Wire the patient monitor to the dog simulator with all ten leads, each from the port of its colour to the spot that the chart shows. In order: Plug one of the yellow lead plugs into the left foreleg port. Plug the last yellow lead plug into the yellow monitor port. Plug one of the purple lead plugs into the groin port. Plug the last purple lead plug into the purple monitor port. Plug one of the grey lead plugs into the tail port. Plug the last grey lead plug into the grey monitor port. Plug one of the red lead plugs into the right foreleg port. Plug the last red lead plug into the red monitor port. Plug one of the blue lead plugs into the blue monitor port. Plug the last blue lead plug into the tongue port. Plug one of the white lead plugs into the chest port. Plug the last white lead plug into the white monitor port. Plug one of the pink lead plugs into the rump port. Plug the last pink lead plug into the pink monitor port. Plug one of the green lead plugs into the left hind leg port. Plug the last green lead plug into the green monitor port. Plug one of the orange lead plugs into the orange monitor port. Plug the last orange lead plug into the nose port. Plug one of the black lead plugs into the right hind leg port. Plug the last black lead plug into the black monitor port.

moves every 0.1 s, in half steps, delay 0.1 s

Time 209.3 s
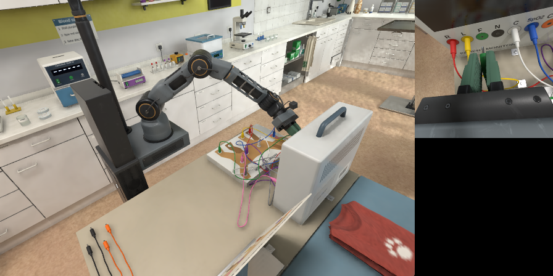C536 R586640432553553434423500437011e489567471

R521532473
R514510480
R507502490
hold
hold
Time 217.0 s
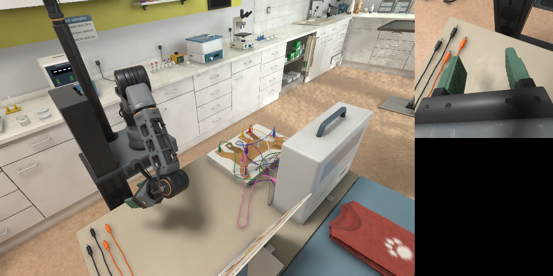C536 R421642369422553532538500593060e435557412

R384524465500562500500
R392530468499560501500
R425542477499542501500
R462548488500520500500
R487532496
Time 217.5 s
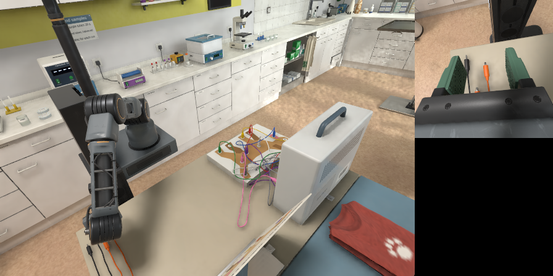C536 R394651361447553566578500563060e415571396

R497512497
hold
hold
R500510500500498500463
R499522501
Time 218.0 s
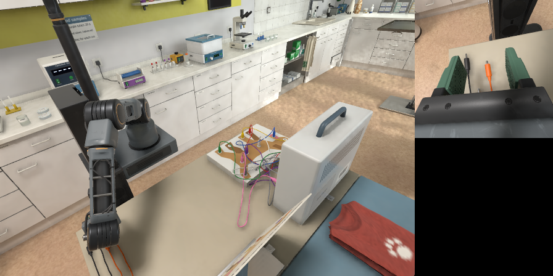C536 R393654360448553567578500562060e414575394

R497538500500496500500
R497548500500494500500
R499548499500494500500
R500542500
R500536500500498500500
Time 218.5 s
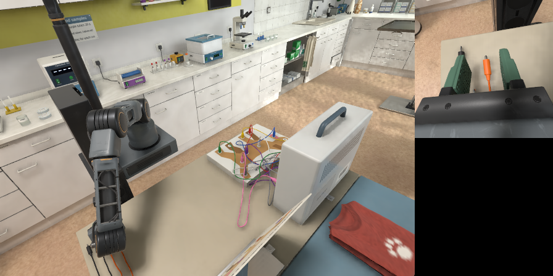C536 R393665360445553565576500565041e414581391

R500532500
R500524500
R500514500499500501477
R499508501
hold
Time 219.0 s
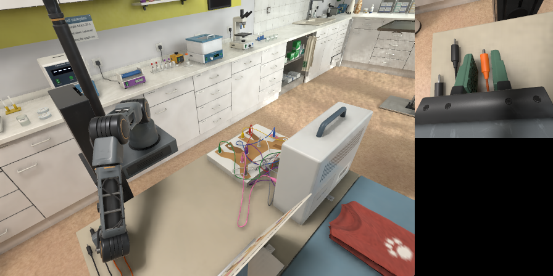C536 R393671360444553564576500565023e415586389

hold
R494506497
hold
hold
hold
R497490500
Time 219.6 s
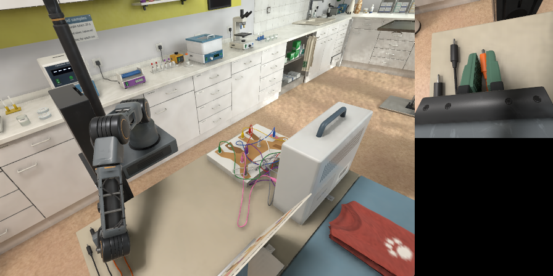C536 R393671360444553564576500565012e415586389

R497472500
R497442500
R503422503500498500500
R518412507501488499500
R538418512501476499500
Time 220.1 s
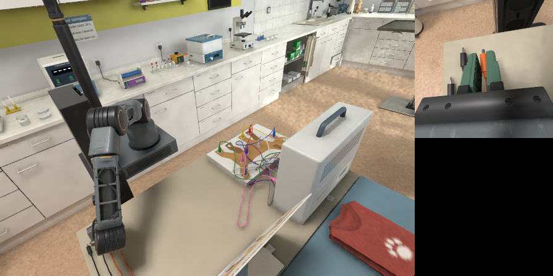C536 R393660360444553564575500566012e415578392

R571442522500460500500
R599466530500444503500
R612476534501436501500
R615478534500434500500
R615480534500436500500
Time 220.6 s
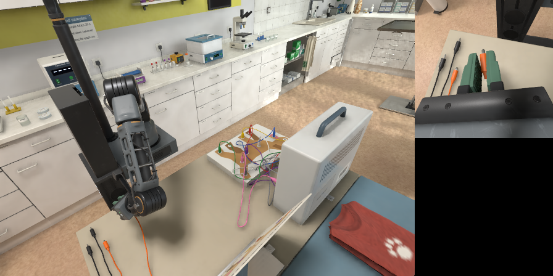C536 R414645366423553535541500591012e430560407

R614480532500438500500
R616480532501436499500
R618480534501434499500
R619480532500434500500
R621480534500436500500
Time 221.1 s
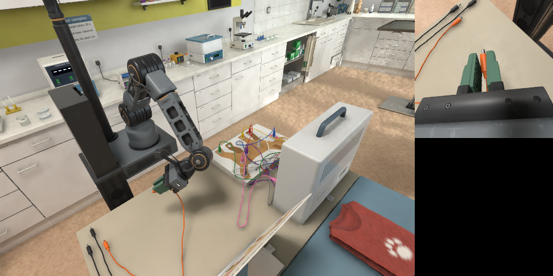C536 R446640375417553483480500598012e446552426

R621480534500436500500
R624480534500434500500
R624480534500434500500
R624482534499434499500
R625482535500434497500
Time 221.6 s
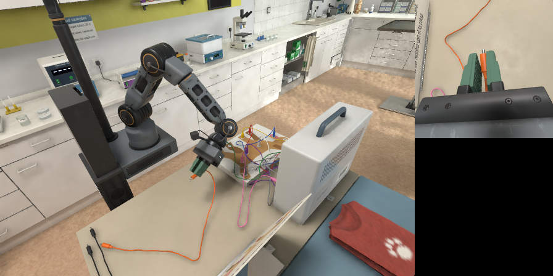C536 R479634385442553437426499567012e453549442

R628482538501434499500
R626486536500436500500
R629490536499434499500
R629494539500434500500
R628496541500434500500
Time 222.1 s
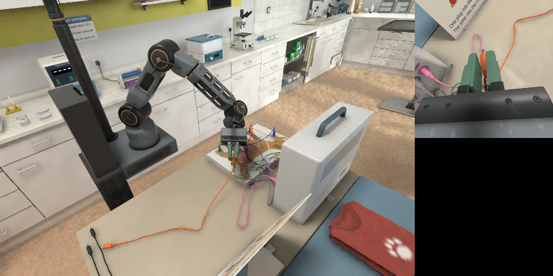C536 R515630395490553416401500511012e456549453

R628498541501434499500
R626500542501434499500
R624508539500436497500
R615526534500442497500
R582558513500462500500
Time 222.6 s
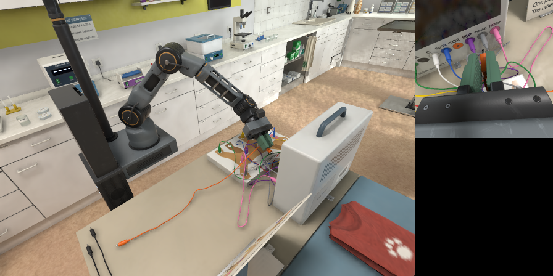C536 R550630408541553426413499451012e462553455

R548584491500482500500
R531574474
R525552466
R518526470
R511508477
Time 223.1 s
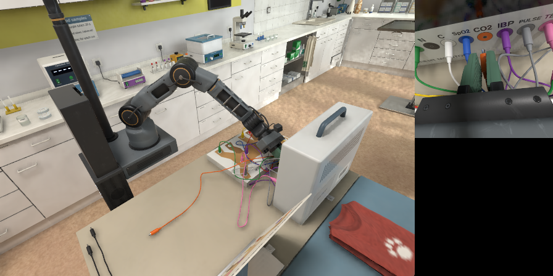C536 R564647407554553435423499436012e473567452

hold
R501500496
hold
hold
R501500496
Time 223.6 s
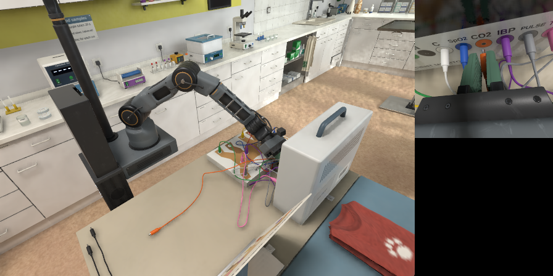C536 R566648404554553435423500436012e474569450

R504498490
R504498490
R504500493
R508500491
R508500489
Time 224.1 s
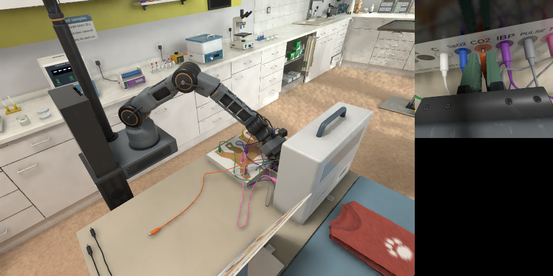C536 R567648402554553435423500436012e474570449

R506500491
hold
hold
R508500491
R511500486
R512500481
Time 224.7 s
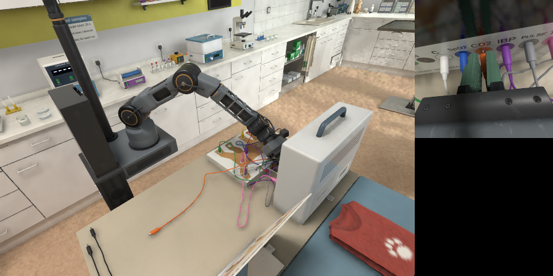C536 R568648401553554435423499436012e475571449

R515500479
hold
hold
R504500493
R499500499
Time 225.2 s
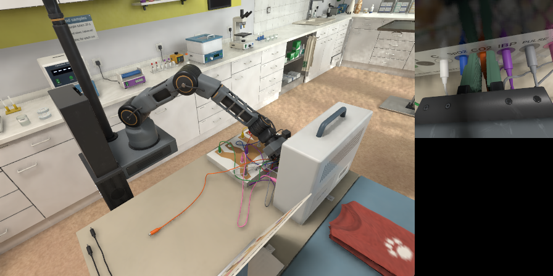C536 R569648400553554435423499436012e475572448

R497500500
R497500500499500499500
R499498501
hold
R499498499500502500511
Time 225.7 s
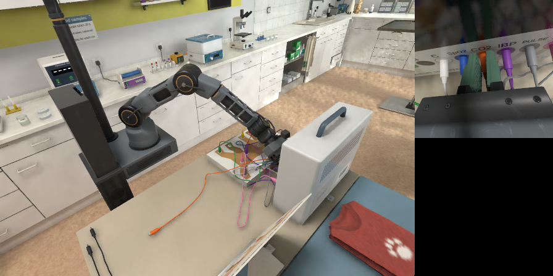C536 R569648400554553435423500436012e475571448

hold
R501498496500500500515
hold
hold
hold
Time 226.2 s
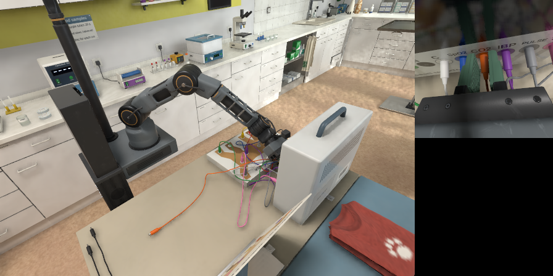C536 R569648400554553435423500436021e475571448

R500498503
R493482510
R485458519
R475428526
R464414523500504500534
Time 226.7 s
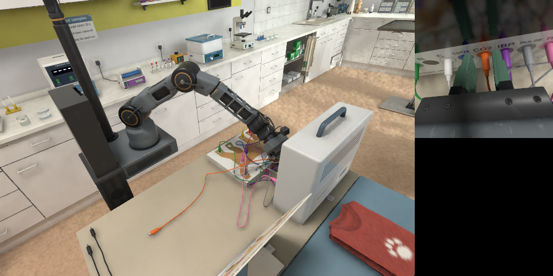C536 R567643402554553435423500436027e473567449

R432430501500520500500
R398462473500536500500
R379486452500546500500
R372500442501552501500
R368508441501554501500
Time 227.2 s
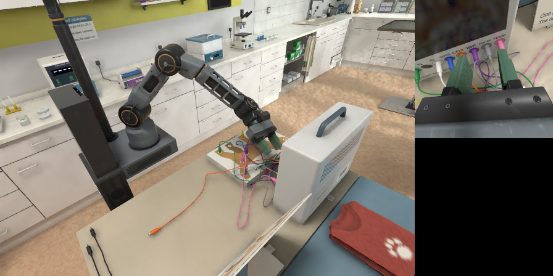C536 R546629399539553424411500455045e460552452

R368510441500554500500
R368512441499554501500
R370514444500552503500
R369520445501552501500
R369524445500554500500
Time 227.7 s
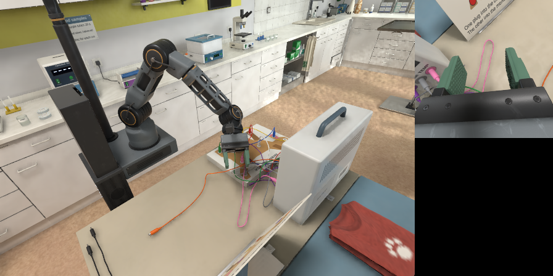C536 R514631385503553415400500497061e453547448

R371526447500552500500
R368530447501552501500
R369528448499554501500
R371528450499554501500
R373528452501552501500
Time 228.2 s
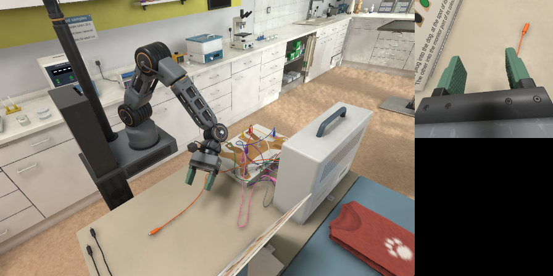C536 R475638369459553426413500549061e449548437

R372528451500550500500
R375534451500550500500
R383542456500548500500
R422548471500532500500
R460550486499516501500
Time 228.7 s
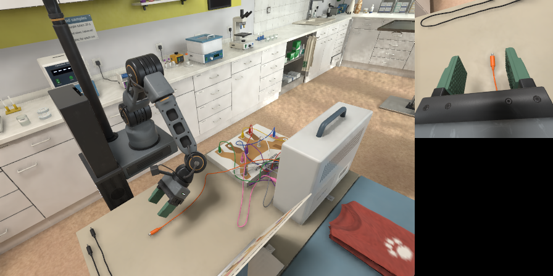C536 R442647356430553452444500583061e443553421

R486532495499506501500
R497512497500502500500
hold
hold
R500510500500498500463
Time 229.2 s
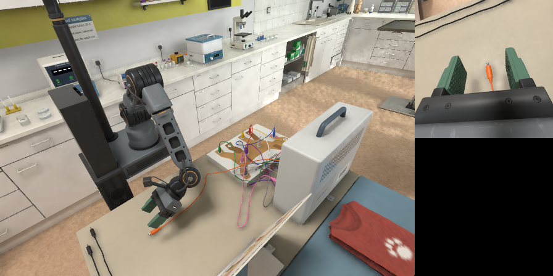C536 R436654354427553458450500587061e443558416

R500522500500496500500
R503538500500494500500
R504548499500494500500
R504548499500494500500
R503540500
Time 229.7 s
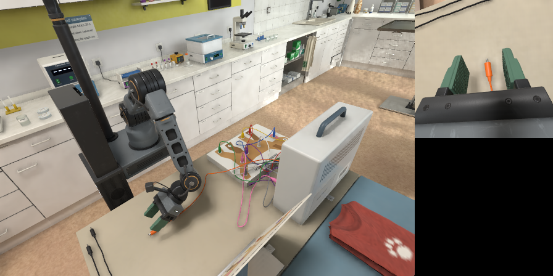C536 R437661354428553455447500585048e446563413

R501536501500498500500
R500532500500498500500
R500524500
R500514500500500500477
R500508500
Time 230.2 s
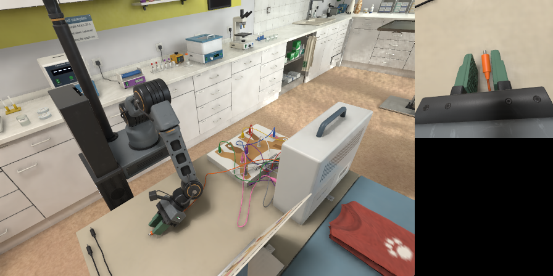C536 R437671354429553453445500584024e448569410

hold
hold
hold
hold
hold
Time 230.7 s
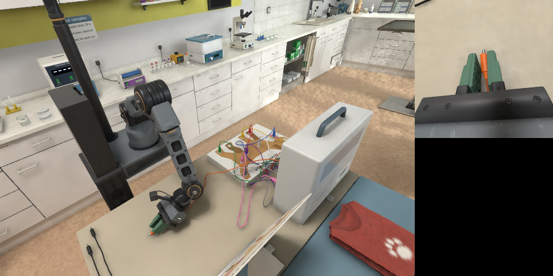C536 R437671355428552454445499584012e449570410

hold
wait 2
R500488497
R500468497
R500440500
R503418506501500499500
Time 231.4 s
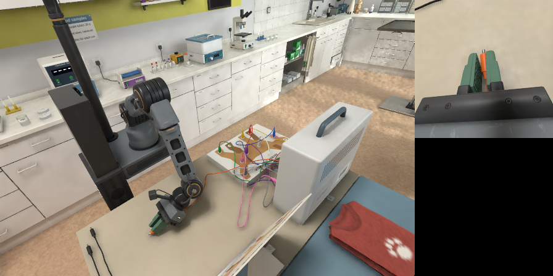C536 R437669354429553453445500583011e448567411

R517412517504502496500
R539420532507504490500
R569442556511508483500
R593462574515510476500
R603470583517512471500
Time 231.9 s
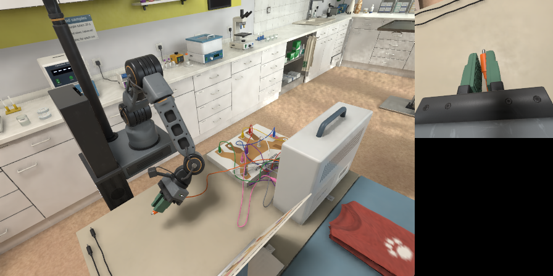C536 R446647362433561458447500585011e443552424

R606472586518512470500
R604474585518512470500
R607474585517512469500
R607474585517512469500
R607472585517512469500
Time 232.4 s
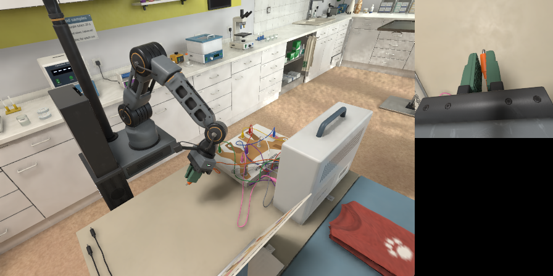C536 R474639384449582475457501590011e446546437

R609474586515512467500
R609480586512510467500
R612484586512512467500
R613490587514512466500
R612494586514512466500
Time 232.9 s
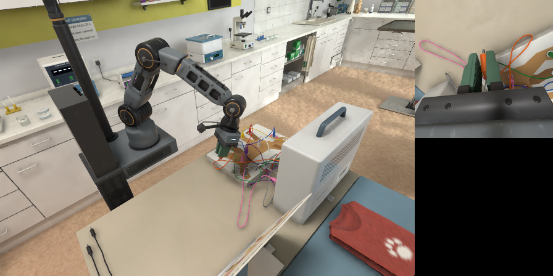C536 R504632408474596490467501594011e449545445

R613496587511512466500
R613498587511512466500
R614498586509512465500
R614498586508512463500
R613496585508512463500
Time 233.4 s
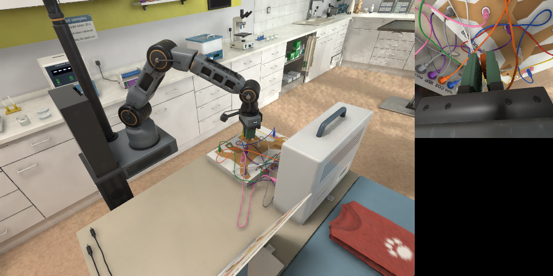C536 R534631431504600501477500597011e456549451

R612496586508510466500
R613496585507510465500
R613496585505512463500
R607500582505512466500
R594524572505510469500
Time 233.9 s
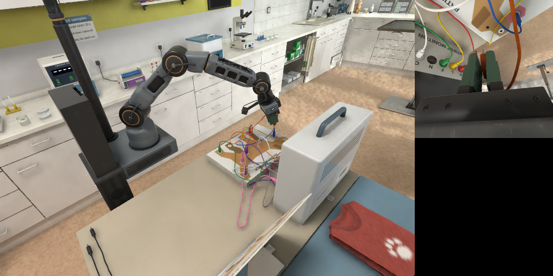C536 R565630454536593504488500599011e466557459

R577556558502508475500
R546586533501506484500
R517602511501502493500
R503592500
R499572499
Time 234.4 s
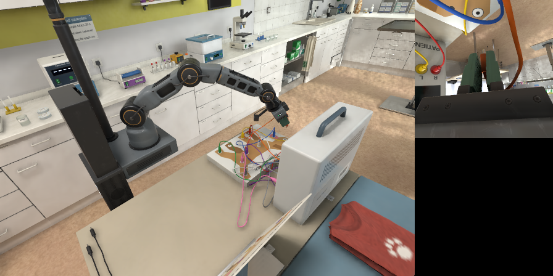C536 R582646467553585503494500600011e477571464

R500546500
R500528500
R500512500
hold
hold
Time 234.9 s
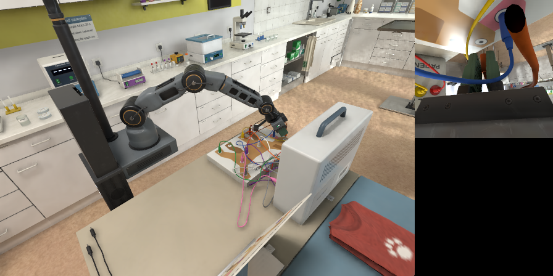C536 R582658466553585503494500600011e479577464

hold
R499506499516500501500
R499512499527500501500
R500512497518500501500
R500510500
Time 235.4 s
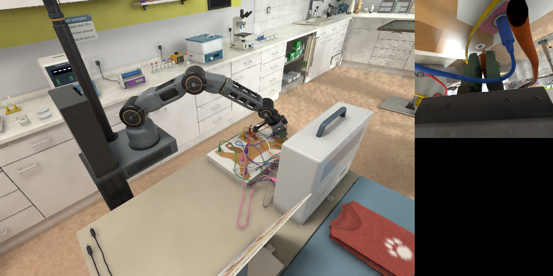C536 R581660466552584513494488599011e480578462

R499512501
R500514500
R500510500
hold
hold
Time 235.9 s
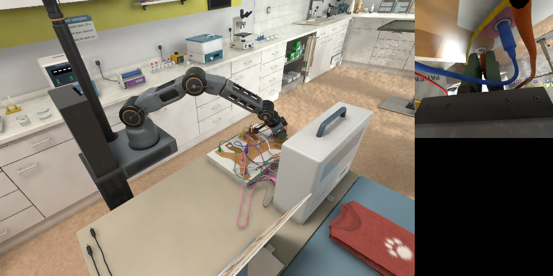C536 R581661466553584514494487599011e480579462

R500500500
R500492500
R501490501
R504492501
R503502500
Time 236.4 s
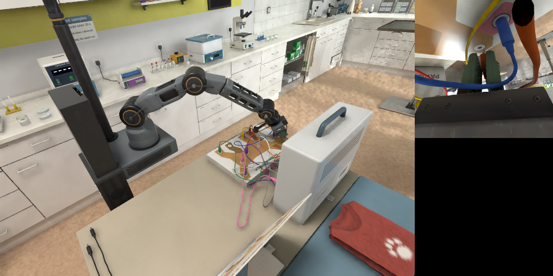C536 R581659466552584514494487599011e480578462

R501508499
R500510500
R500512500
R500510500
hold
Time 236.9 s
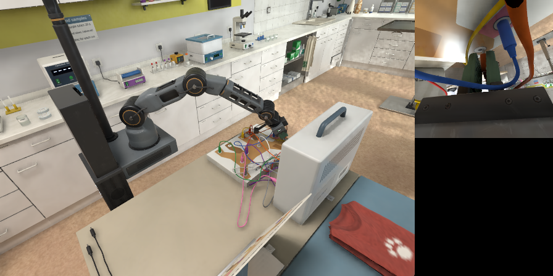C536 R582661466553584514494487599011e481579462

hold
R500500500
R500492500
R494490500
R492492500
R494502500
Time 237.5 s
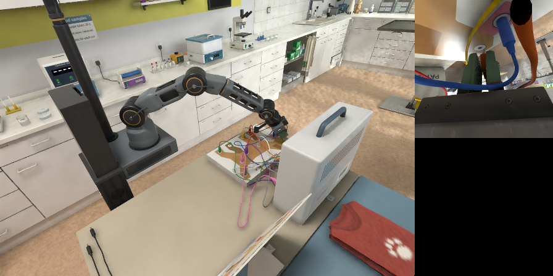C536 R581660466552584514494487599011e480578462

R500506500
R500510500
R500512500
R500510500
hold
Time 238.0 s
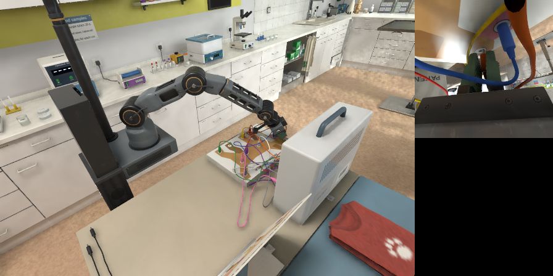C536 R581661466552584514494487599011e480578462

hold
R500500500
R500492500
R507490501500500500500
R513492501
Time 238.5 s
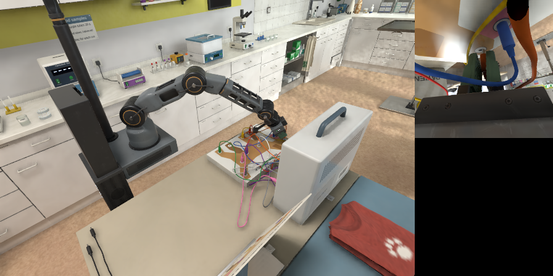C536 R581660466552584514494487599011e480578462

R510502501
R503508500
R500510500
R500512500
R500510500
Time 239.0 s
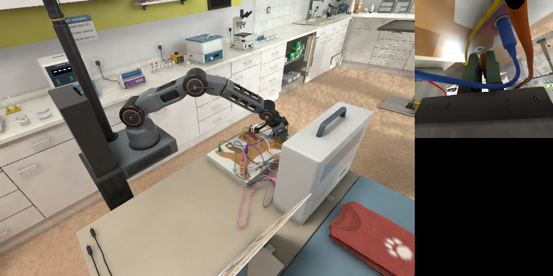C536 R583661466552584514494487599011e481580462

hold
hold
R500500500
R497490500
R490490499
R482494499
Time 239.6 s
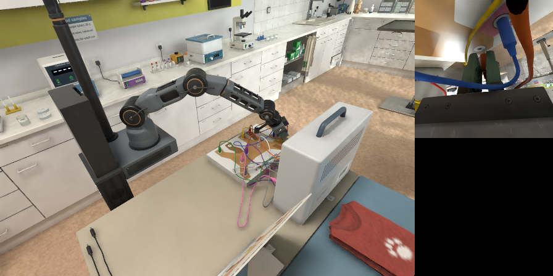C536 R582660466552584514494487599011e481579462

R487502499
R497506500
R500512500
R500512500
R500510500
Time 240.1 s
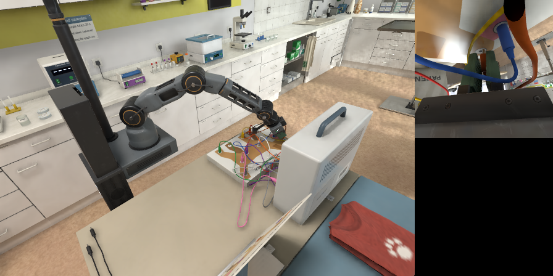C536 R580661466552584514494487599011e480577462

hold
hold
R506494500
R508480500
R507480501
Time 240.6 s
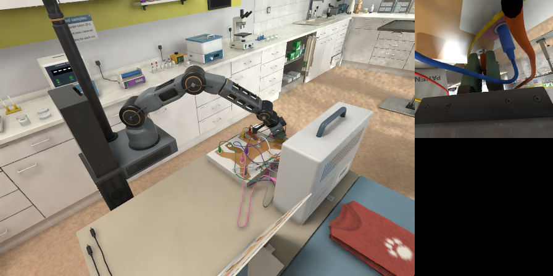C536 R580661466552584514494487599011e480578462

hold
hold
hold
R499502499492500500500
R500502497484500499500
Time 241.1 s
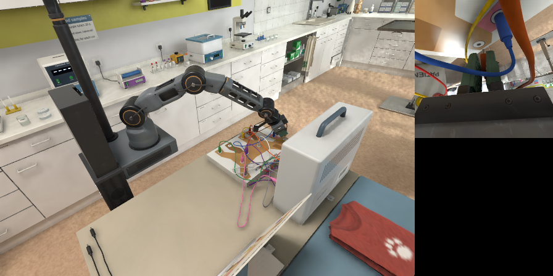C536 R581658466552584513494488599011e480577462

R501502499482500499500
R501502499484500499500
R501502499490500499500
hold
hold
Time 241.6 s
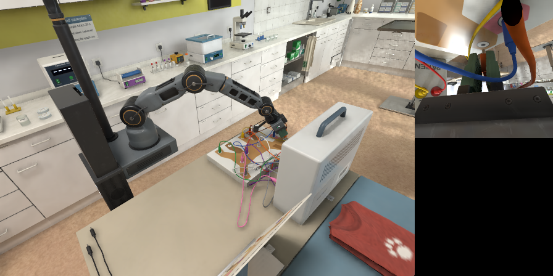C536 R581659466553585503494501600011e480577464

R499502501
R499506501
R500508500
R500508500
R500510500
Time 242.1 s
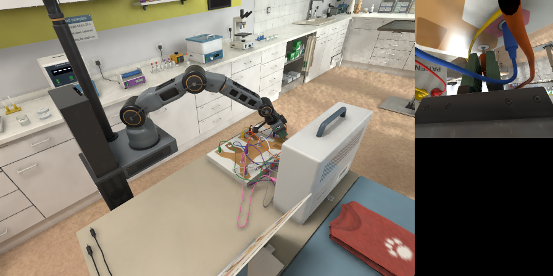C536 R581660466553585503494501600011e480578464

R500514500
hold
R500508500
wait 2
R500512500
R500518500
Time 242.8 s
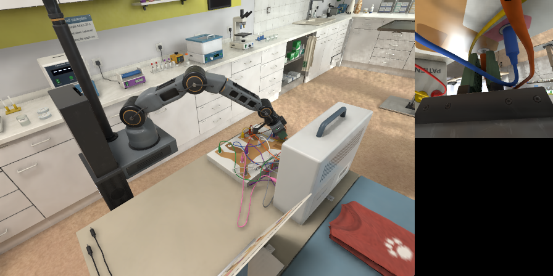C536 R581661466554584503494501600011e480578464

R500524500
R500526500
R500526500
R500522500
R500508500
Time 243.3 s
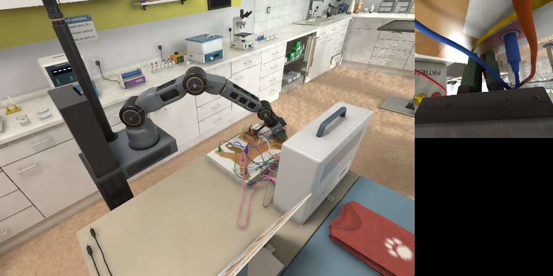C536 R581663466554584503493501600011e481579464

R499498501
hold
hold
R497500500500500500511
R499504499500500500515
hold
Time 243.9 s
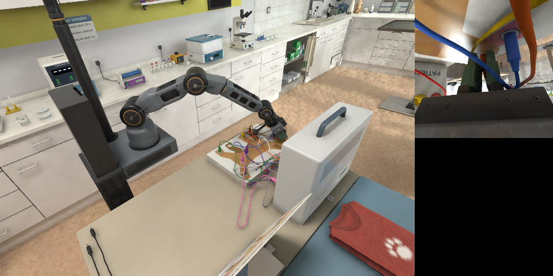C536 R581663466553585503494501600011e481579464

hold
hold
R499496501
R496478501
R492452500503500500500
